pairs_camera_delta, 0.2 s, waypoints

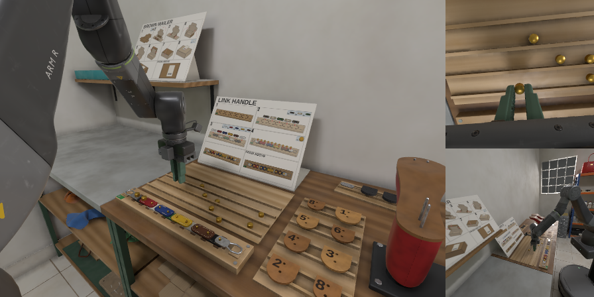R -135 91 671, 1 94 35, 81 20 -55, 14. Base. Camera 381, -1 -94 -35

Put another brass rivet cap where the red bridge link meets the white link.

position x=-32 y=+13 z=-36 rotation rx=-0.3 ry=+0.0 rz=+0.1 grip=-6 | base forward=+0 left=+0 turn_left=+0.0
